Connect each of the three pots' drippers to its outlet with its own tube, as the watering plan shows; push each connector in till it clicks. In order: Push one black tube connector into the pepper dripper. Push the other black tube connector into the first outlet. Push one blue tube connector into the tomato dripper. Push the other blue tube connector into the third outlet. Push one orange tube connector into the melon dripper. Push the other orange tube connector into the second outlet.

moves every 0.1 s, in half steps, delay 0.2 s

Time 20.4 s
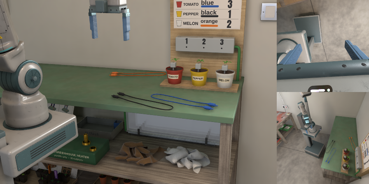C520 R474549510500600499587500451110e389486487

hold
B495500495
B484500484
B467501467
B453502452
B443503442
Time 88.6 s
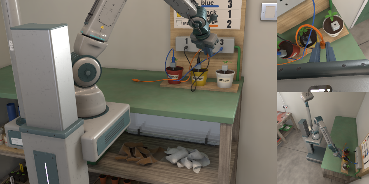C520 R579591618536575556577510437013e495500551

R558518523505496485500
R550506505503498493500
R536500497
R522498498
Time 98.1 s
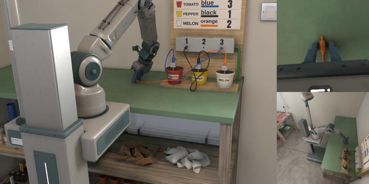C520 R490636669465588531567500574030e496523588

hold
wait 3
R499496498
R499486498
R500470500
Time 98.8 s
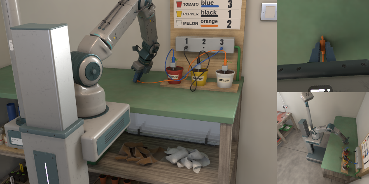C520 R490636669465588532567500574013e496523588

R500456500
R504440495500502500500
R505430485500506500500
R512420467499512498500
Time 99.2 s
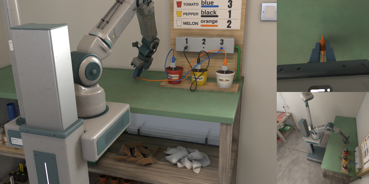C520 R490628668466588532568500573012e494518585

R517412450496520498500
R524400432495526499500
R529394417495532499500
R535394411493534497500
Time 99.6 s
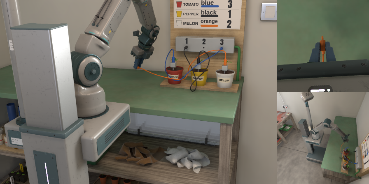C520 R493610659471589534577500564012e487504573

R538402412493534497500
R552416419495532499500
R572434421496532498500
R600454425497534499500
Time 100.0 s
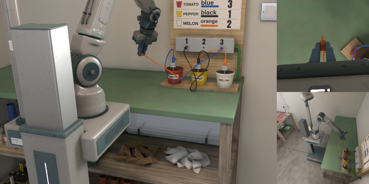C520 R500590642481591537590500545012e473491556

R616468429499536498500
R628478434500536500500
R629482435502534499500
R628484445502534499500
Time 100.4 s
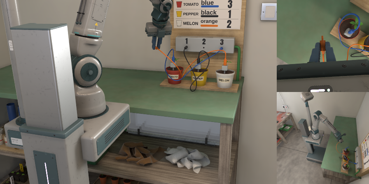C520 R522582627491591540598500522012e472488549

R624484462501536497500
R617486499502536499500
R604488537504534500500
R593488577506534499500
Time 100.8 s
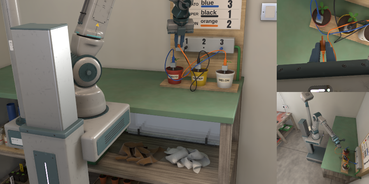C520 R547579619501591542600500497012e480491549

R585488601506534499500
R574496607506530499500
R566508600506524499500
R549524580504518500500
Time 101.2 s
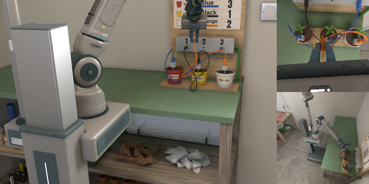C520 R563577634510590543597500477012e488497557

R530536561
R516546546502504499500
R513550537
R510550531
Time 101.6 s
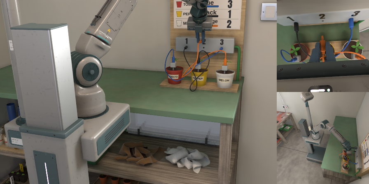C520 R572582649515589544595500467012e496507569

R508546528
R505534520
R503520512
hold
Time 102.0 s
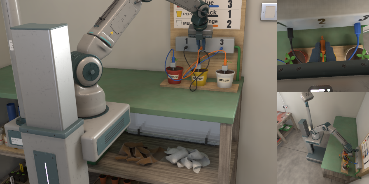C520 R574592655515589544594500467012e500514574

hold
R500500500
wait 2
R504498507
R507498512
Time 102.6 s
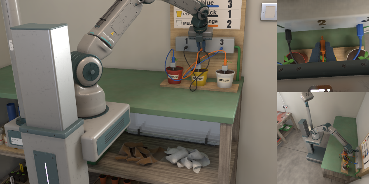C520 R574594656515588544594500467012e501516576

R510498520
R510498520
R508496516
R506500513502502499500
